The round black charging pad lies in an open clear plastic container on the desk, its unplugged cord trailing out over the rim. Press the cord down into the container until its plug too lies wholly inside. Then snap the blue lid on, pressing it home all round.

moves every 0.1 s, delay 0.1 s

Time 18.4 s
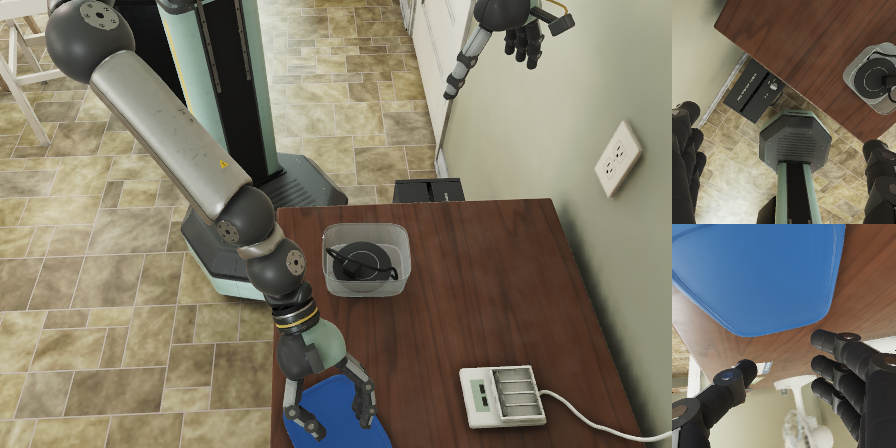C553 R500685304534571438592489538050t500465646i523534648m500534648r477534648e424594391 L557623413500600500419500441126t500576645i523426647m500426647r477426647e554537488

Rt500441481i500558483m500558483r500558483
Rt500456479i500536485m500538483r500539483
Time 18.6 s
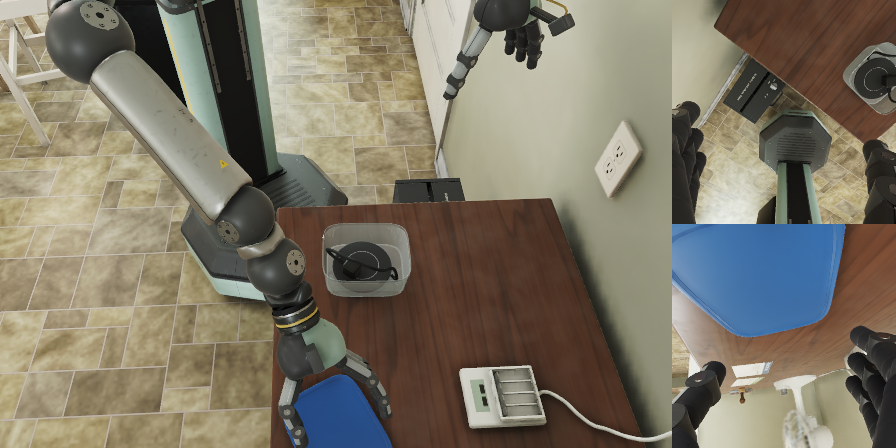C553 R500685304534571438592489538126t500422641i523582642m500582642r477582642e424594391 L557623413500600500419500441126t500576645i523426647m500426647r477426647e554537488

Ri500521487m500521487r500521487
Rt500488491r500509493
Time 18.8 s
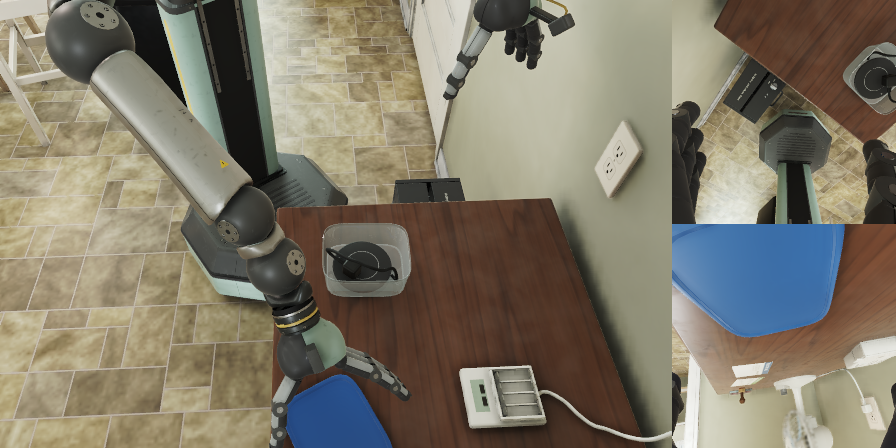C553 R500685304534571438592489538126t500403630i523597633m500598632r477598632e424594391 L557623413500600500419500441126t500576645i523426647m500426647r477426647e554537488

hold
Rt500499499i500501499m500500499r500501499
